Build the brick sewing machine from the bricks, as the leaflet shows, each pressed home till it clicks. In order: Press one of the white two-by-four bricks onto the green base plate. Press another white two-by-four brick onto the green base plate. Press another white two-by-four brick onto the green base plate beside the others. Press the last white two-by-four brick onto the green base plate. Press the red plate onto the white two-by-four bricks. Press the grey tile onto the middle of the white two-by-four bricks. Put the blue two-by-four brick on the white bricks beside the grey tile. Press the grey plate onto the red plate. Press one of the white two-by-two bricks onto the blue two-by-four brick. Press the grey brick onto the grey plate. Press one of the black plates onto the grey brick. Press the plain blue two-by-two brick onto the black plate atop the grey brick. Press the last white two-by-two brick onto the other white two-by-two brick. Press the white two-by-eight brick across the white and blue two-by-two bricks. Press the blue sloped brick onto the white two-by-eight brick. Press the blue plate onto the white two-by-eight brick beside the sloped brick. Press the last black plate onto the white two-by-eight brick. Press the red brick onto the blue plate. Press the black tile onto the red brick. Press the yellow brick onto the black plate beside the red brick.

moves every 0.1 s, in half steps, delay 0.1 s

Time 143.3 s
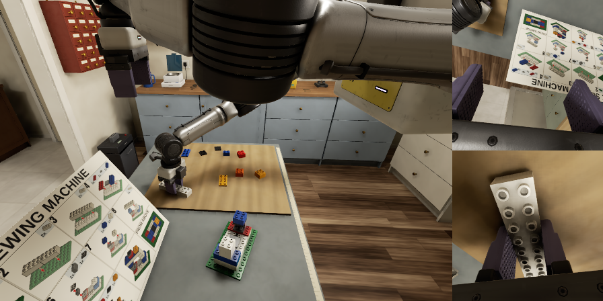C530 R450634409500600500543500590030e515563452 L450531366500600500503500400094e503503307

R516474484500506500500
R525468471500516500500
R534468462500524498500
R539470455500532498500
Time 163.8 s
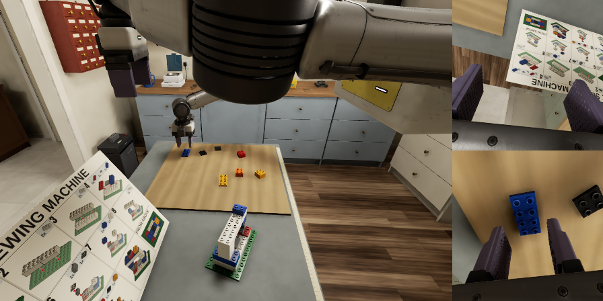C530 R449626476501600500600499494044e524551492 L450531366500600500503500400094e503503307

hold
hold
R498510500
R500522500
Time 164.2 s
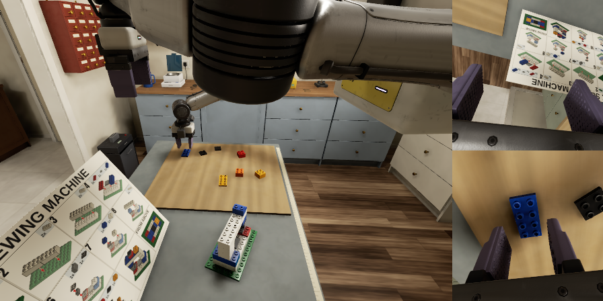C530 R449626476500600500600500494044e524551492 L450531366500600500503500400094e503503307

R500534500
R500536500
R500532500
R500522500
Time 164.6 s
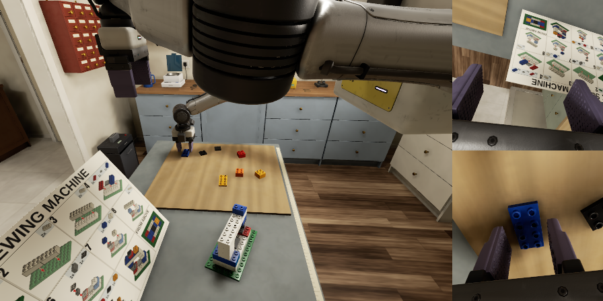C530 R449632477501600500600499494044e523554488 L450531366500600500503500400094e503503307

R500512500500502502500
hold
hold
R500498500500500500460
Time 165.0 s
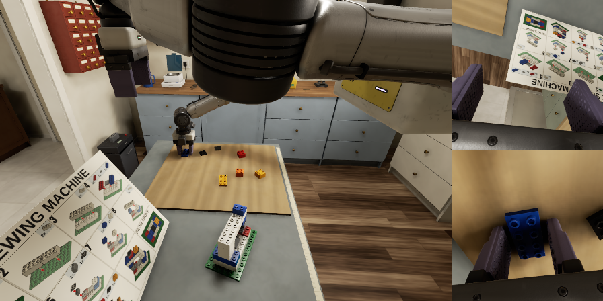C530 R449636476500600500600500493044e523555486 L450531366500600500503500400094e503503307

R500498500500500500460
R500500502500500500460
R500500500500500500461
hold
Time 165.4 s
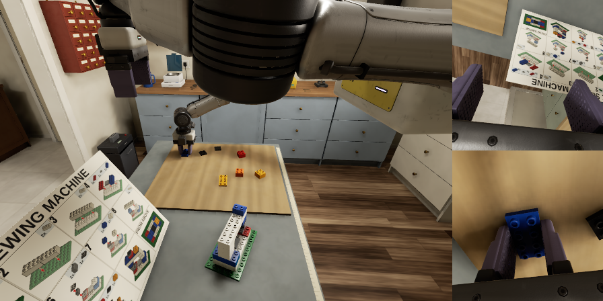C530 R449635477500600500600500493031e523555486 L450531366500600500503500400094e503503307

hold
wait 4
R505490489
R509480475
R519472455
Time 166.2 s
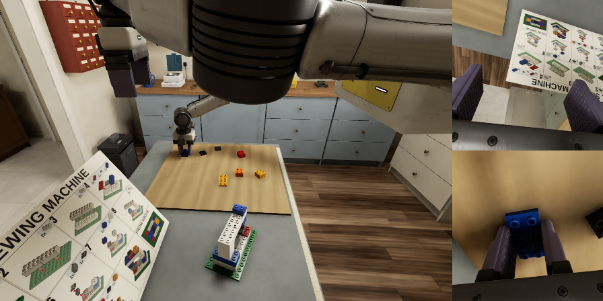C530 R449635476500600500600500493031e523555487 L450531366500600500503500400094e503503307

R526466434500502500500e511488525
R536464415500506498500e509488521
R539464405500508498500
R542464400500508498500
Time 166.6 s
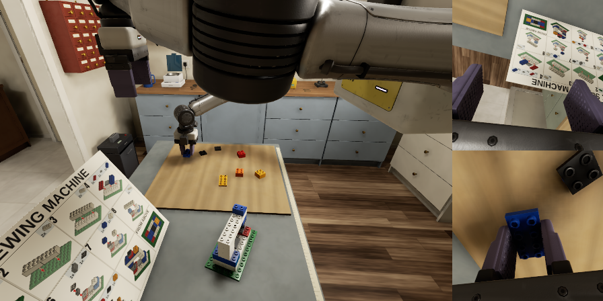C530 R455628463500600500600500491031e526553492 L450531366500600500503500400094e503503307

R542466398500508500500
R542468398500510500500
R542468398500510498500
R542470396498508498500
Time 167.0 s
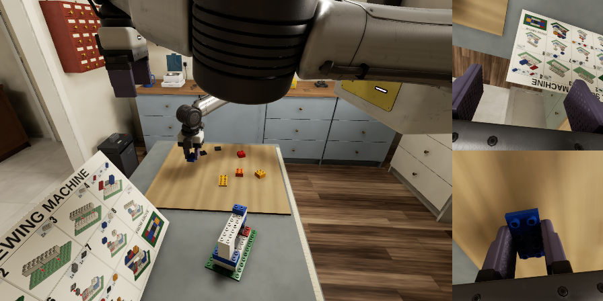C530 R464620442500600501599501485031e525554491 L450531366500600500503500400094e503503307

R542470396498508500500
R542472396500508500500e479506458
R542472398500508500500
R540472398500508500500
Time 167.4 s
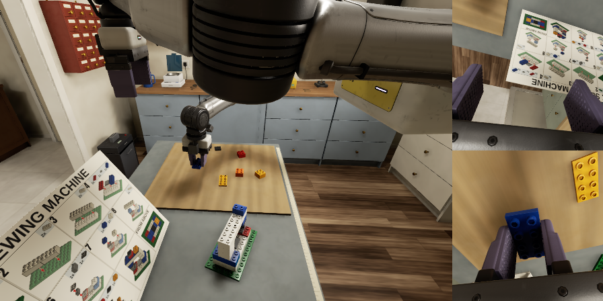C530 R473614420500600500598500479031e522556484 L450531366500600500503500400094e503503307

R544474398500508498500
R544476396500508498500
R542476396500510500500
R542478396500510500500
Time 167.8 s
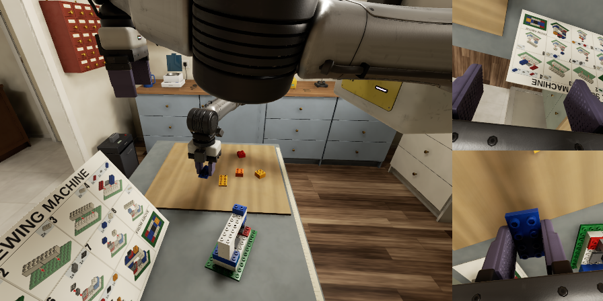C530 R482608398500600500596500473031e518559471 L450531366500600500503500400094e503502307

R544480396500508500500
R544482396500508500500
R544482396500508500500
R542486396498508500500e493504410
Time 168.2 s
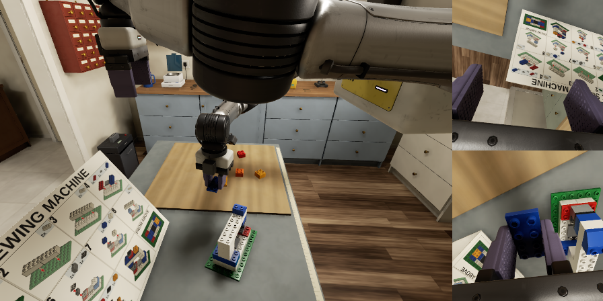C530 R491604376500600500594500466031e515562454 L450531366500600500503500400094e503502307

R540490400498506500500
R534496415500504500500
R528504432
R519514455
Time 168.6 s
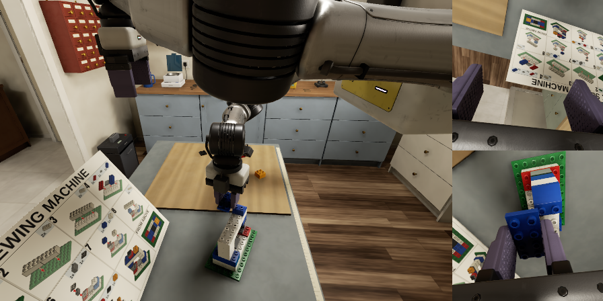C530 R500602355500600500592500462031e514563435 L450531366500600500503500400094e503503307

R511518474
R505512489
hold
hold
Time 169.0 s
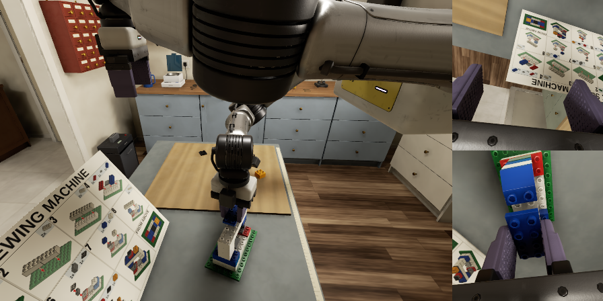C530 R503605349500600500592500462031e516564429 L450531366500600500503500400094e503503307

hold
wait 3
R500518500
R500534502
R502534502
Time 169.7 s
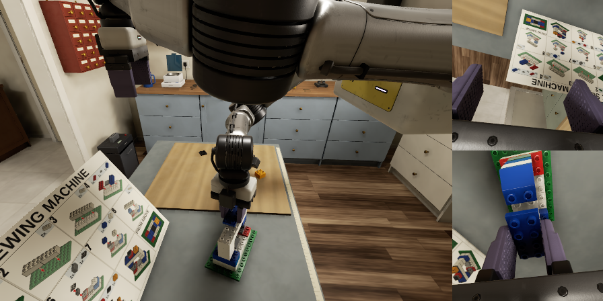C530 R502606349500600500592500462031e516564429 L450531366500600500503500400094e503503307

R500522502
R500512502
R500506502
R502502500
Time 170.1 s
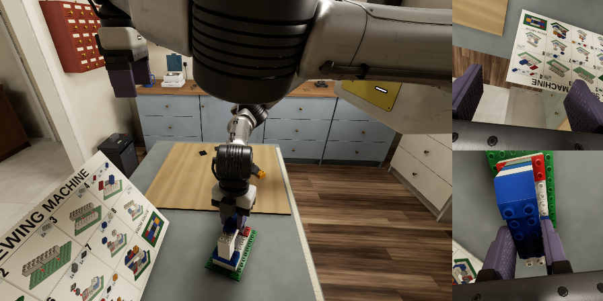C530 R503611349500600500592500462031e518566429 L450531366500600500503500400094e503503307

R504502500
R500502500
R496502502
R498502502
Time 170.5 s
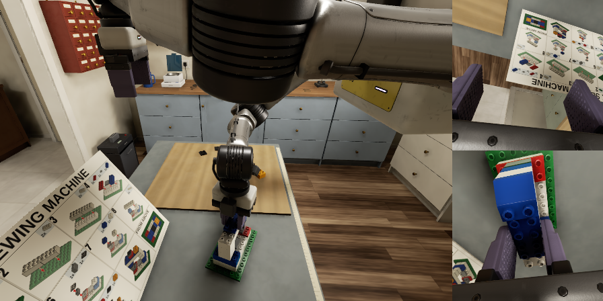C530 R503611349500600500592500462031e518566429 L450531366500600500503500400094e503503307

R502502502
R502504502
R500506500
R500510500
